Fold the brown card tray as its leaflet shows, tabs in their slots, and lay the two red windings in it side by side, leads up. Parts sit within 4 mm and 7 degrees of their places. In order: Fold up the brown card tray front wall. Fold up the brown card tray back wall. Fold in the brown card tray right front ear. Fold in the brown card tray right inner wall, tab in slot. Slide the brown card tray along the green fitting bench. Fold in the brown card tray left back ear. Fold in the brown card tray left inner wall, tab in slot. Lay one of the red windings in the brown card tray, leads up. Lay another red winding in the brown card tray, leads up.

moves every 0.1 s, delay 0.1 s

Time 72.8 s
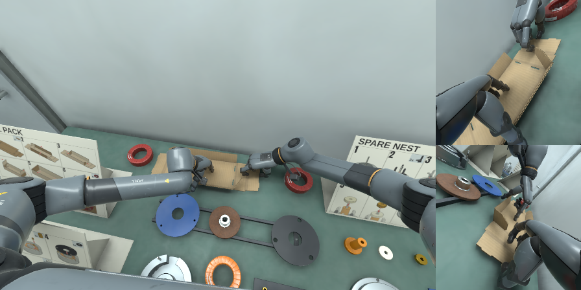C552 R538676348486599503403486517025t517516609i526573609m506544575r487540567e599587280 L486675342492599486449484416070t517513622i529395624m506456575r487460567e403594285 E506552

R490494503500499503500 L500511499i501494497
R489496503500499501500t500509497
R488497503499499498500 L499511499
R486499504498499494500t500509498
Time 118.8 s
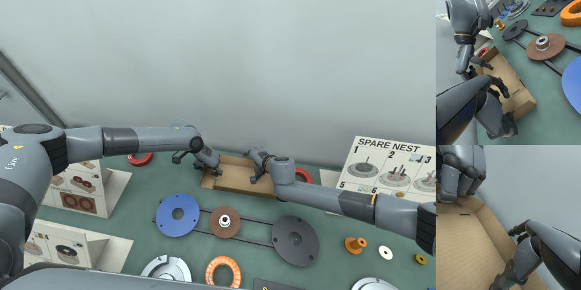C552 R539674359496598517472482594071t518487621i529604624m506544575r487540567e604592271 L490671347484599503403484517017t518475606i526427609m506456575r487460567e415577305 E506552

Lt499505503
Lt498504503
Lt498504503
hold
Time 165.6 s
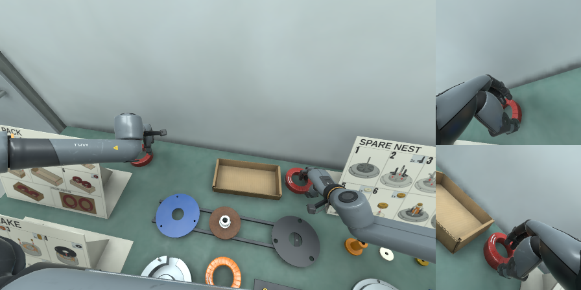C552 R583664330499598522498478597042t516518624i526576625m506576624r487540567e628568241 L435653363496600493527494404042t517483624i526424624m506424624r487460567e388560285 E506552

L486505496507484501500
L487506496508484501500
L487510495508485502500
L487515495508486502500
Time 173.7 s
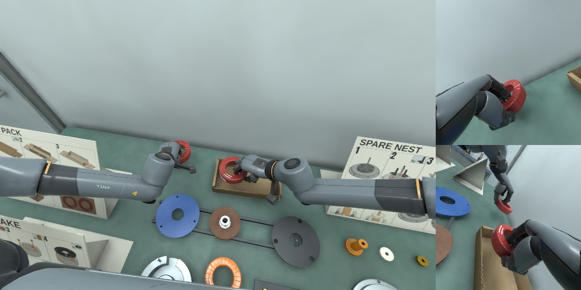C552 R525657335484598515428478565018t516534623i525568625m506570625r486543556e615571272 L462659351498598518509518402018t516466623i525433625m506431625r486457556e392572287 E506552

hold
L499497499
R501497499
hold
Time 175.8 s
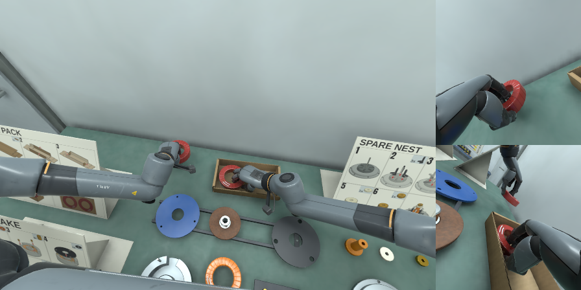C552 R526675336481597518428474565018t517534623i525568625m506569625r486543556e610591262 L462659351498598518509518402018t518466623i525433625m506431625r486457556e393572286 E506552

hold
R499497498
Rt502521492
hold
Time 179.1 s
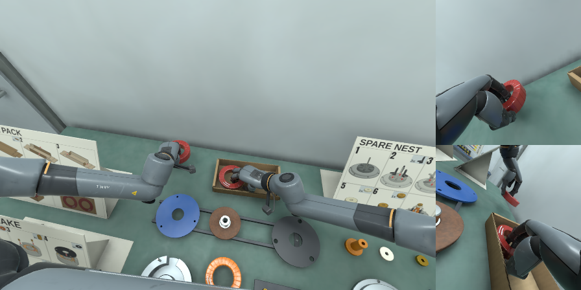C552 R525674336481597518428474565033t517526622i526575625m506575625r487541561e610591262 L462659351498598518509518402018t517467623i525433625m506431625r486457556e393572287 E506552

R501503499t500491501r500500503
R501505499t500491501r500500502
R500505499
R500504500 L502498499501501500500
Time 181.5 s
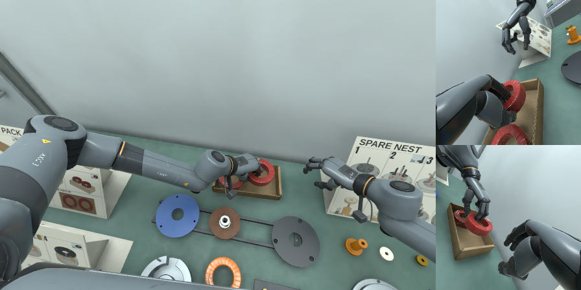C552 R582645327480593532451462579035t517521623i526572625m506572625r487540566e626575217 L531659333520598509415522451018t518467623i525433625m506432625r486457556e423576308 E506552

hold
hold
Lt502478492
L500498500501500498500
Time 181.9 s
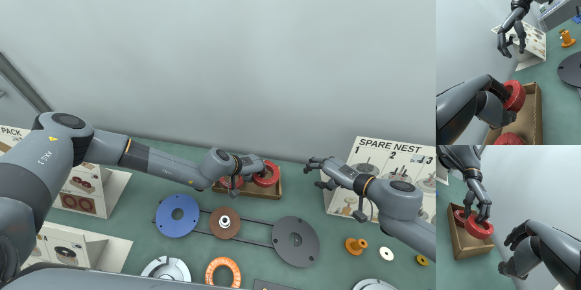C552 R582645327480593532451462579035t517521623i526572625m506572625r487540566e626575217 L535659332520598508412522457018t518467623i525433625m506432625r486457556e425575309 E506552

hold
R500500500
hold
hold
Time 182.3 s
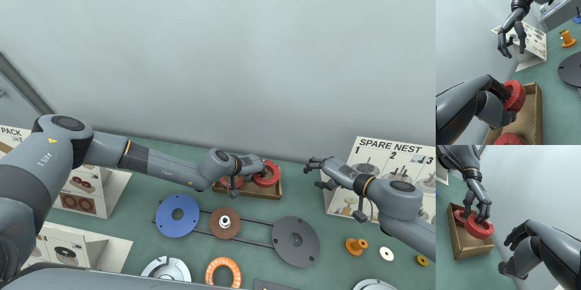C552 R582645328480593532451462579035t517521623i526572625m506572625r487540566e625575217 L535659332521597508413523457018t517467623i525433625m506432625r486457556e424576308 E506552

L498506499
L498514498501500498500
L498520498
L499521499
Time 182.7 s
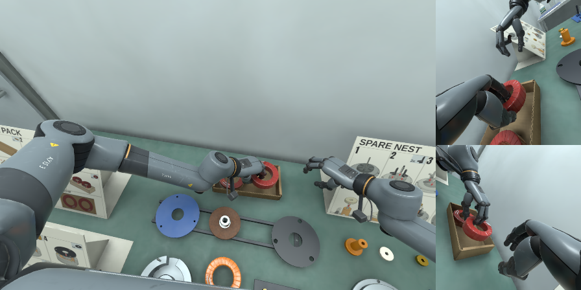C552 R582645328480593532451462579035t517521623i526572625m506572625r487540566e625575217 L534662332522597509413523457018t517467623i525433625m506432625r486457556e424580306 E506552

L500522499
L500520499e505517491
L500515499e504513493
L499510499e501511493
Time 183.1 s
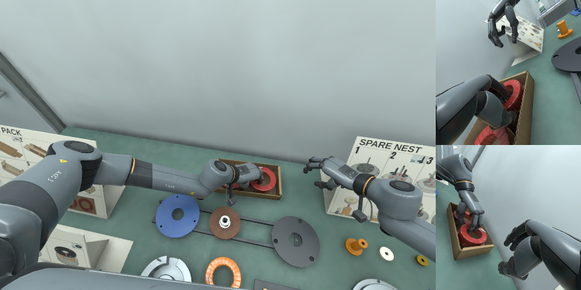C552 R582645328480593532451462579035t517521623i526572625m506572625r487540566e626575217 L534672332522597509413524457018t517467623i525433625m506432625r486457556e426589302 E506552

Le500508495
L499500499
hold
hold
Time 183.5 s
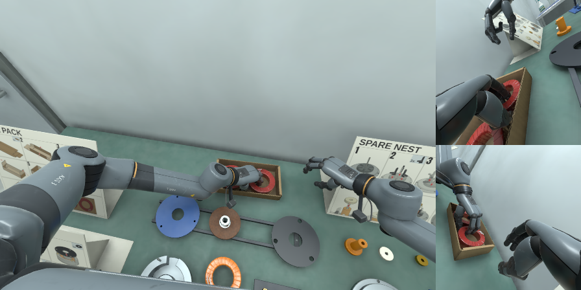C552 R582645328480593532451462579035t517521623i526572625m506572625r487540566e626575217 L534675332522597509413524457018t517467623i525433625m506432625r486457556e427591301 E506552

R500500500 L500498500
hold
hold
hold
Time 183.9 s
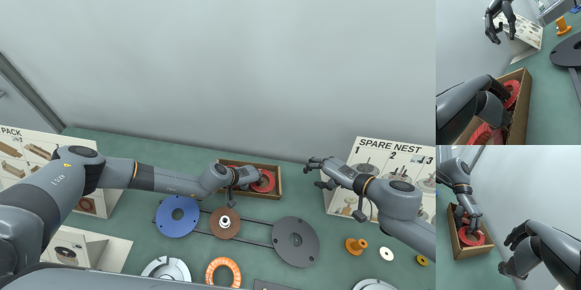C552 R582645328480593532451462579035t517521623i526572625m506572625r487540566e625575217 L534675332522597509413524457018t517467623i525433625m506432625r486457556e427591301 E506552

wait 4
L500500500500500500500t501485495i499511497m500510496
Lt500496499i500503499m500503499
Lt500501500i500499500m500499500
Lt500501500i500498500m500499500
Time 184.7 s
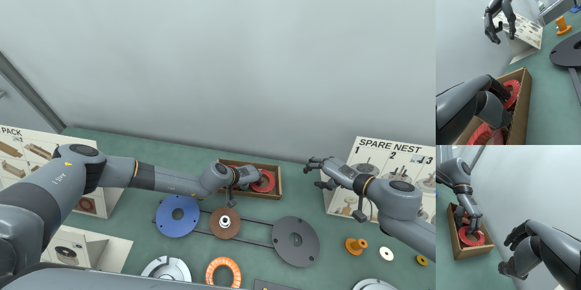C552 R582645328480593532451462579035t517521623i526572625m506572625r487540566e626575217 L534675332522597509413523457020t517468623i525433625m506431625r486457556e427591301 E506552

Lt500501500i500498500m500498500
Lt500502500i500498500m500498500
Lt500508500i500495500m500495500r500501502
Lt500510500r500502506
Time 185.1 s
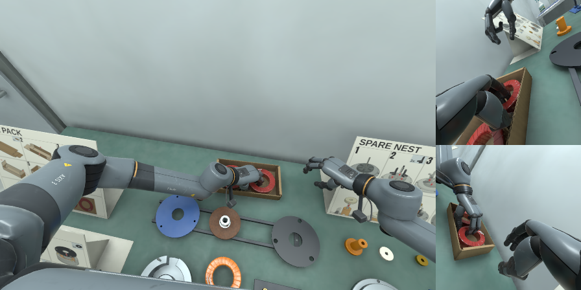C552 R582645328480593532451462579035t517521623i526572625m506572625r487540566e626575217 L534675332522597509413524457025t517470623i526430625m506429625r486457556e427591301 E506552

Lt500509500i500498500m500498500r500503506
Lt500508501i500501500m500502500r500502506
Lr500501505
L499502500t499506501r500500504
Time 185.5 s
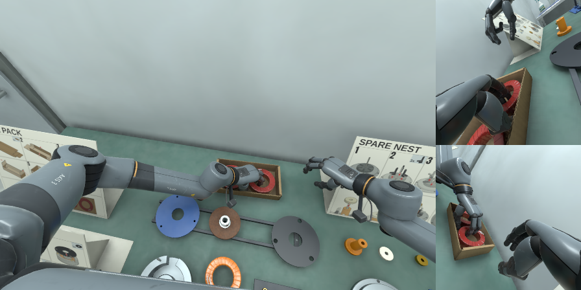C552 R582645328480593532451462579035t517521623i526572625m506572625r487540566e625575217 L535675332522597509413524457034t517477623i526427625m506427625r487460563e427591301 E506552

L499503500
L500503500t499506501
L501501500
L500490501
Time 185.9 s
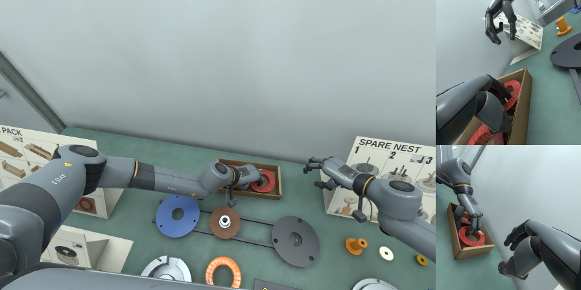C552 R582645328480593532451462579035t517521623i526572625m506572625r487540566e626575218 L535674333522597509413524457034t517478623i526428625m506428625r487460566e427591301 E506552

L499477501
L496468502t500499500
L488468502501501500500t500496500
L474473505501502499500
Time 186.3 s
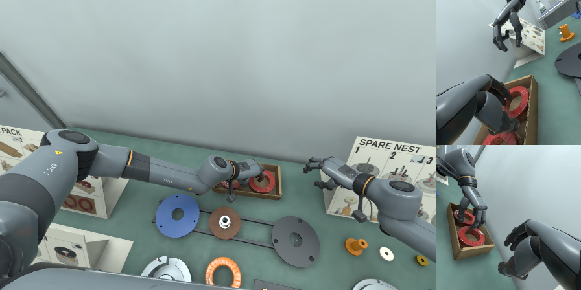C552 R582645328480593532451462579035t517521623i526572625m506572625r487540566e625575217 L533665333522597509413524457038t516482624i526428625m506428625r487460566e425583305 E506552

L461479509501502498500
L455483511501503498500
L453485511500503499500
L453486512500503499500
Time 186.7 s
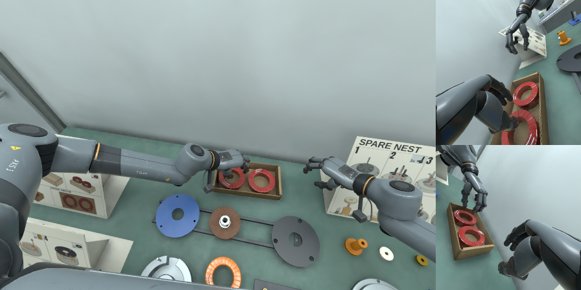C552 R582645328480593532451462579035t517521623i526572625m506572625r487540566e626575217 L517655337525596510412527461035t516479624i526428625m506428625r487460566e411575302 E506552

L454486512501503498500
L454485511501503498500
L454485511500503499500
L454486511500502499500
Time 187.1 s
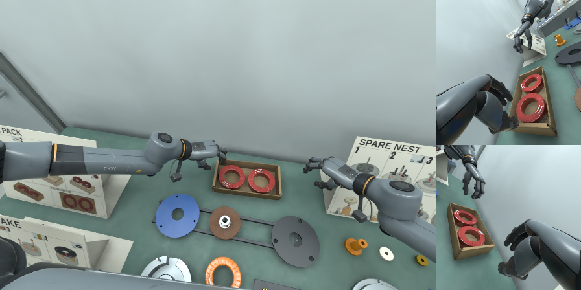C552 R582645328480593532451462579035t517521623i526572625m506572625r487540566e625575217 L497649342527596510411529465035t516479624i526428625m506428625r487460566e396570292 E506552

L458487511501502499500e481493478
L476493506
L492498502
hold
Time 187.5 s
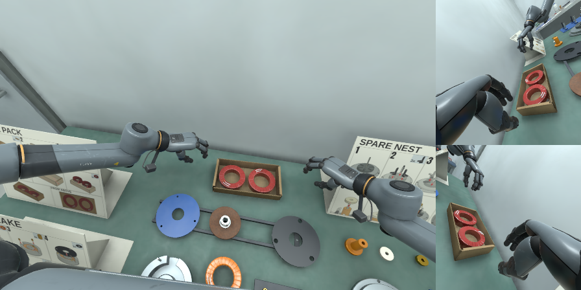C552 R582645328480593532451462579035t517521623i526572625m506572625r487540566e626575217 L483644346529595511410531468035t516479624i526428625m506428625r487460566e389566284 E506552

hold
hold
hold
hold
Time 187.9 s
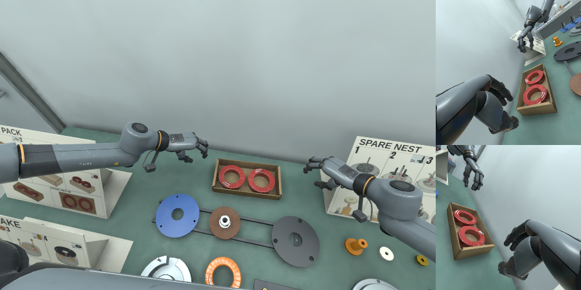C552 R582645328480593532451462579035t517521623i526572625m506572625r487540566e626575217 L483644346528595511410530468035t516479624i526428625m506428625r487460566e388566284 E506552

L501500500
hold
hold
hold
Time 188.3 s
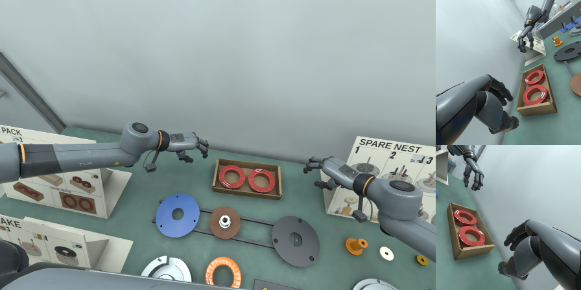C552 R582645328480593532451462579035t517521623i526572625m506572625r487540566e626575217 L483644346528595511410530467035t516479624i526428625m506428625r487460566e388566284 E506552

hold
hold
hold
hold
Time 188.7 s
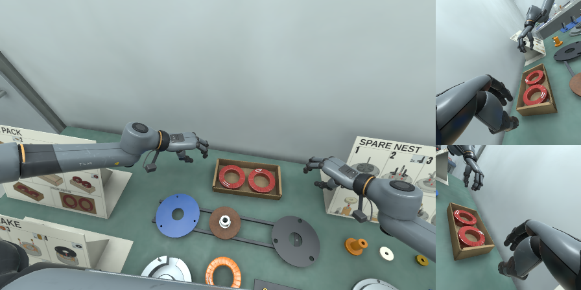C552 R582645328480593532451462579035t517521623i526572625m506572625r487540566e626575217 L483644346529595511410530467035t516479624i526428625m506428625r487460566e389566284 E506552

hold
hold
hold
hold
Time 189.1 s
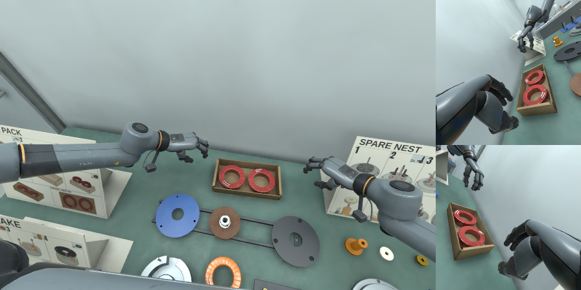C552 R582645328480593532451462579035t517521623i526572625m506572625r487540566e626575217 L483644346528595511410530467035t516479624i526428625m506428625r487460566e388566284 E506552

done
